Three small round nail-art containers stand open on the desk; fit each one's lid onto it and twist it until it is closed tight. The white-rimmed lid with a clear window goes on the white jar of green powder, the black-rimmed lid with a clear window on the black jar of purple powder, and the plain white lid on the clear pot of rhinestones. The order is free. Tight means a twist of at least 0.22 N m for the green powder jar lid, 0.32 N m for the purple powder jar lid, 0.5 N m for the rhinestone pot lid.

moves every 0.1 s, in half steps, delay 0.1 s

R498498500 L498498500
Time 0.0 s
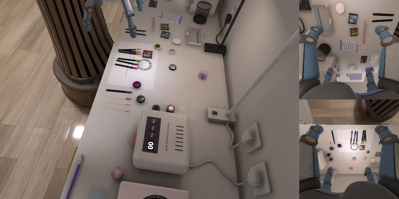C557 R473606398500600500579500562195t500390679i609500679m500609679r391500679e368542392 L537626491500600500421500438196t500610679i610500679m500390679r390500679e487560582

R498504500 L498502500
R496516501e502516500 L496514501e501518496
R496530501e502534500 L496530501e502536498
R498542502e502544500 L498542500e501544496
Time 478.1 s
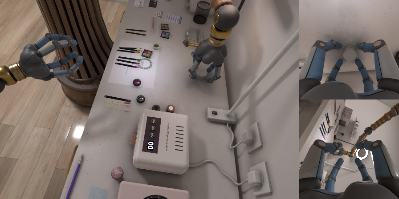C557 R433631379579500562525409468064t500458679i542500679m500542679r458500679e306597405 L568667391500600499448501585069t500544679i544499679m500456679r456500679e540565488

L499488504
L499480506
L498472509
L496466517e517482515
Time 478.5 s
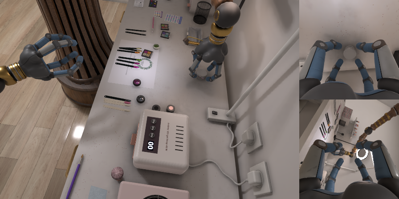C557 R433631379579500562525409468064t500458679i542500679m500542679r458500679e306597405 L568664391500600499448501585069t500544679i544499679m500456679r456500679e541564489

L493462532
L486466548
L481474563
L477480574
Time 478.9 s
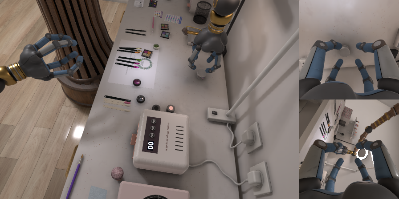C557 R433631379579500562525409468064t500458679i542500679m500542679r458500679e306597405 L565656399501600499448501585069t500544679i544499679m500456679r456500679e548561499

L473486586e527504580
L472488590e524504583
L472488590e520504582
L472490588e514504577
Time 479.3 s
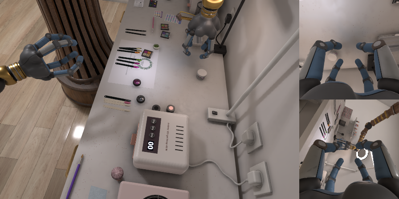C557 R433631379579500562525409468064t500458679i542500679m500542679r458500679e306597405 L560653417501600499448502585069t500544679i544499679m500456679r456500679e554562518

L475490581
L478490570
L481492561
L482492551
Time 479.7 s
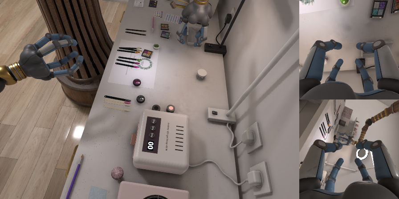C557 R433631379579500562526409468064t500458679i542500679m500542679r458500679e307597405 L554651434501600499448502585069t500544679i544499679m500456679r456500679e557563536

L487492542
L488494531e502494518
L492496522
L496496511
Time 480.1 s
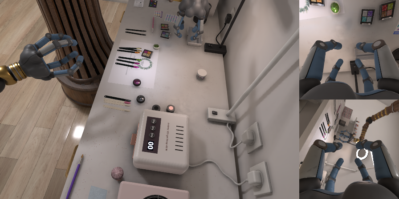C557 R433631379579500562526409468064t500458679i542500679m500542679r458500679e307597405 L552649442501600499448501586069t500544679i544499679m500456679r456500679e557563545

L499498506
hold
hold
hold
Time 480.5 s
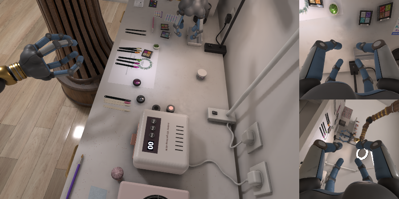C557 R433631379579500562526409468064t500458679i542500679m500542679r458500679e307597405 L551649443500600499448501585069t500544679i544499679m500456679r456500679e557563546

hold
hold
hold
hold
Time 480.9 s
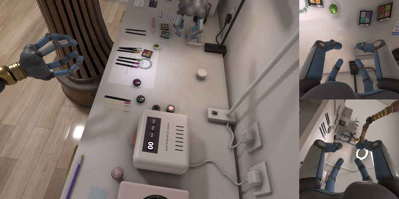C557 R433631379579500562526409468064t500458679i542500679m500542679r458500679e307597405 L551649443500600499448501585069t500544679i544499679m500456679r456500679e557563546

hold
